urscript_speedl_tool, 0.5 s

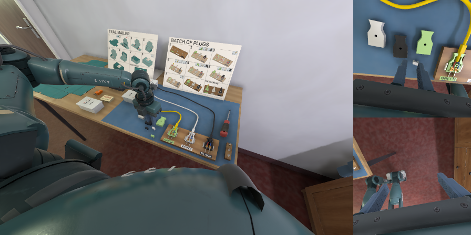R 439 281 62, 0 100 0, 92 0 -39, 110. L -120 429 358, 1 100 0, 87 -1 -48, 23. Base. Head 23 49. Camera 482, 0 75 66, 100 0 0

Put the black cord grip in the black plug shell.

speedl(in_tool([0.000, 0.000, 0.000, 0.00, 0.00, 0.00]), a=5) # right
rq_move(0) # right
speedl(in_tool([-0.008, -0.028, 0.024, 0.00, 0.00, 0.02]), a=5) # left
rq_move(202) # left
set_base([0.000, 0.000, 0.000])
set_head([0.00, 0.00])
